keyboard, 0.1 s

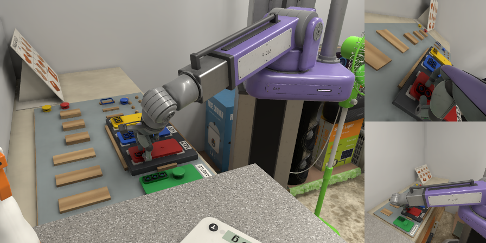R -112 483 739, 0 100 0, -39 0 92, 7, tips 16 27 106, 18 65 105, 7 32 70, -8 29 64, -17 31 57. Base. Camera 526, 0 45 89, 100 0 0

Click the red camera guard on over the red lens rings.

> x1 thumb -1 -7 4 index -1 7 3
